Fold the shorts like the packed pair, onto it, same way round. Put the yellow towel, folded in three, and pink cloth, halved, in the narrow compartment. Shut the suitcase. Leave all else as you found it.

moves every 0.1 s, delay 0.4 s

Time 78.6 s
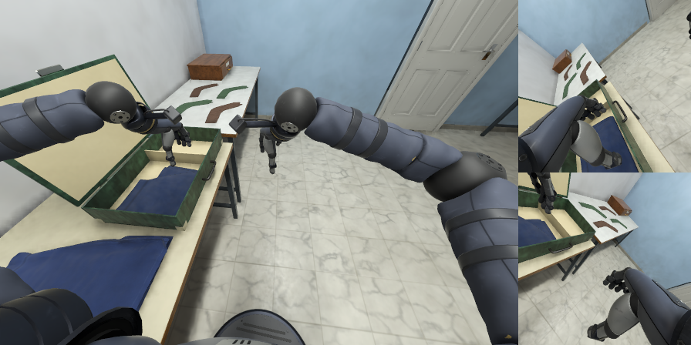C545 R506582349500600501478499598080t515499625i521594625m504594625r488595622l473594607e588555304 L439582356500600500487500401080t515501624i521406626m504406626r487405622l472404607e372540281 E510545

B563500500
B559500499
B554500499
B546500500
B538500500
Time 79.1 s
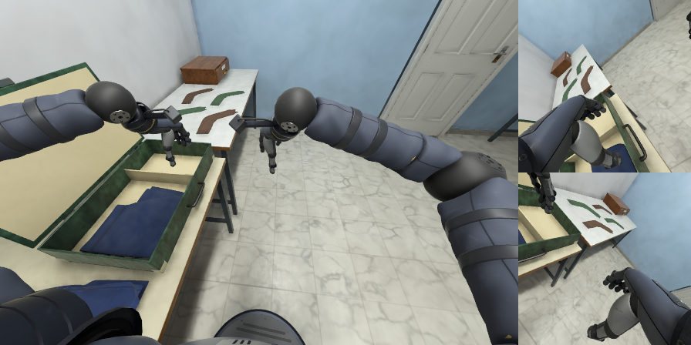C545 R506582349500600500478500598080t515499625i521594625m504594625r488595622l473594607e587554303 L439582356500600500487500401080t515501624i521406626m504406626r487405622l472404607e372540280 E510545

B528500500
R500498497500500500500 B518500500
B508500500
B502500503
B500500509
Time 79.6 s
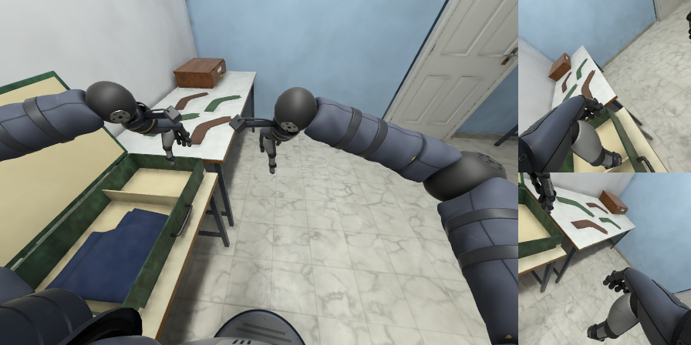C545 R506583349500600500478500598080t515499625i521594625m504594625r488595622l473594607e587554302 L439582355500600500487500401080t515501624i521406626m504406626r487405622l472404607e372540280 E510545

B500500516
B500500524
R498501501 B500500531
L499500499 B500500538
B500500543
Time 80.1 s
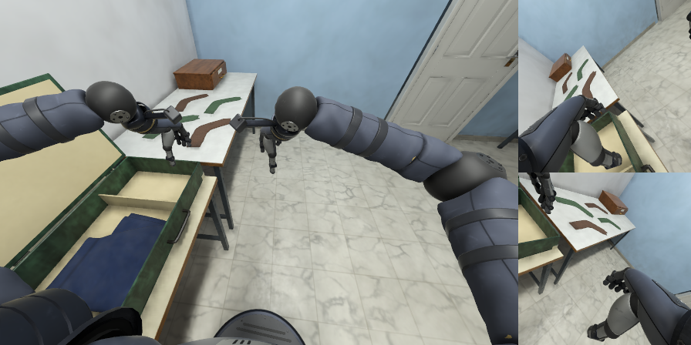C545 R506582349500600500478500598080t515499625i521594625m504594625r488595622l473594607e587555304 L439582356500600500487500401080t515501624i521406626m504406626r487405622l472404607e372540281 E510545

L499499499 B500500549
B500500555
L499500500 B500500561
R499499500 B500500565
B500500569
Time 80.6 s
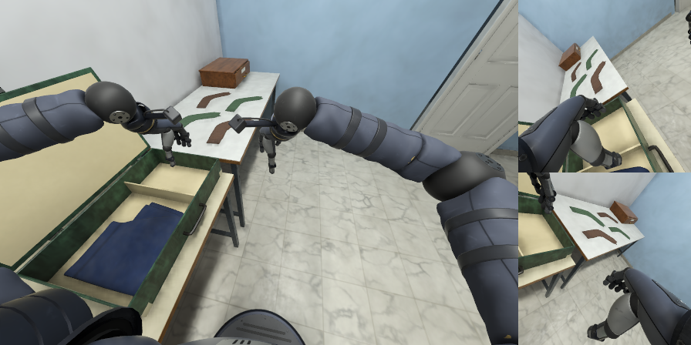C545 R506582349500600500478500598080t515499625i521594625m504594625r488595622l473594607e586555305 L439582355500600500487500401080t515501624i521406626m504406626r487405622l472404607e371540278 E510545

B500500573
B500500577
B500500579
B500500581
R499500499 B500500583
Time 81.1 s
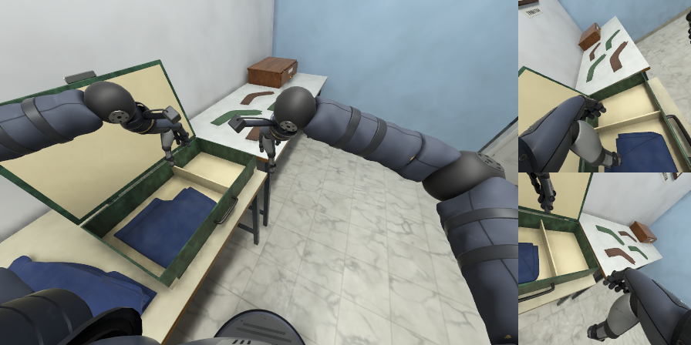C545 R506582349500600500478500598080t515499625i521594625m504594625r488595622l473594607e585554306 L438582355500600500487500401080t515501624i521406626m504406626r487405622l472404607e370541276 E510545

B500500584
B500500584
L500500499 B500500583
B500500581
B500500580
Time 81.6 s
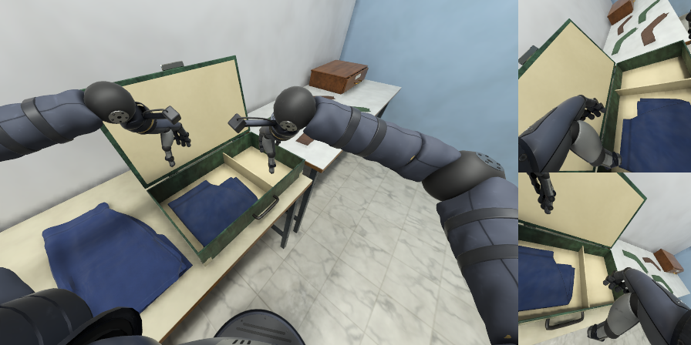C545 R506582349500600500478500598080t515499625i521594625m504594625r488595622l473594607e587554303 L438582355500600500487500401080t515501624i521406626m504406626r487405622l472404607e372541280 E510545

B500500578
B500500574
B500500570
R501500500 B500500566
B500500562
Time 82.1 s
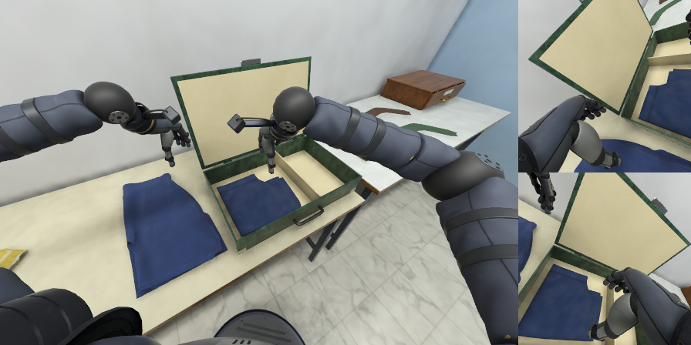C545 R505582349500600500478500598080t515499625i521594625m504594625r488595622l473594607e587554304 L438582355500600500487500401080t515501624i521406626m504406626r487405622l472404607e372541280 E510545

L501499500 B500500557
B500500551
B500500545
R502500500 L501500500 B500500538
B500500532
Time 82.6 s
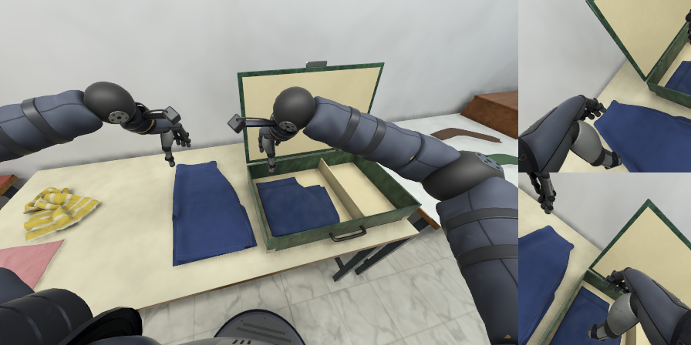C545 R506582349500600500478500598080t515499625i521594625m504594625r488595622l473594607e587554304 L438582355500600500487500401080t515501624i521406626m504406626r487405622l472404607e372541280 E510545

B500500525
R501499499 L501500500 B500500518
L502500500 B500500511
R502500500
hold
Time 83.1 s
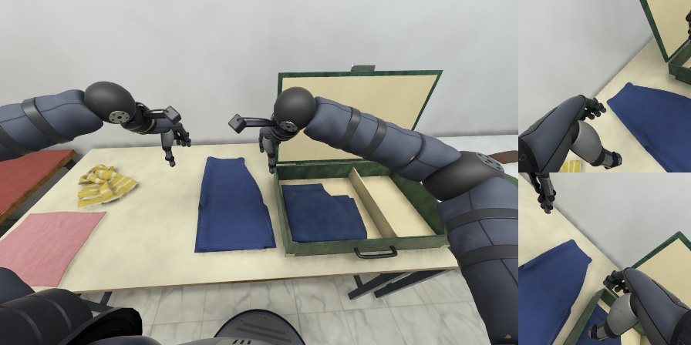C545 R506582349500600500478500598080t515499625i521594625m504594625r488595622l473594607e587555304 L438582355500600500487500401080t515501624i521406626m504406626r487405622l472404607e372541280 E510545

R501500500
hold
hold
R499508503500494500500r500499500l500501500 L501510501500507500500t500499500r500502500l500501501
R498517507501487501500t500506500i500497500m500498500r500498500l500499500 L503519503501513499500t500493501i500502501m500502500r500503500l500503501
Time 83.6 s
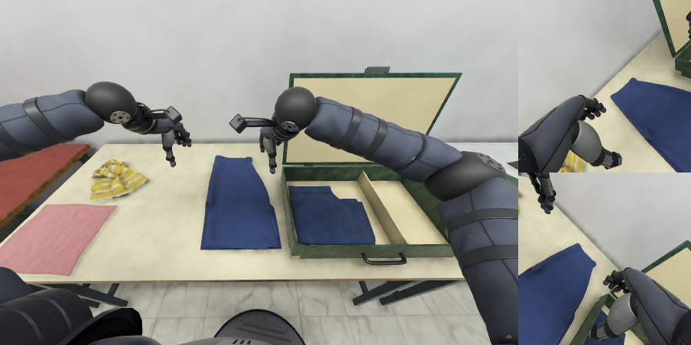C545 R506582349500600500478500598080t515499625i521594625m504594625r488595622l473594607e588555303 L439582356500600500487500401080t515501624i521406626m504406626r487405622l472404607e373540280 E510545

R498521509501485501500t500503500l500499500 L504523504501515499500t500497500i500502500m500503500l500502501
R498520509501485501500t500508500i500495500m500497500r500497500l500499501 L504522503501516499500t500493500i499503500m500502499r500503500l500502501
R498519508501485501500t500501500i500498500 L504522503501516499500t501480499i499510500m500505499
R498519507501485501500t500507500i500496500m500497500r500497500l500498501 L503521503501516499500t500499500i500503500m500503500r500503500l500502501
R497519506500484501500t500499500i500499500 L503521502501516499500t500502500i500498500m500501501
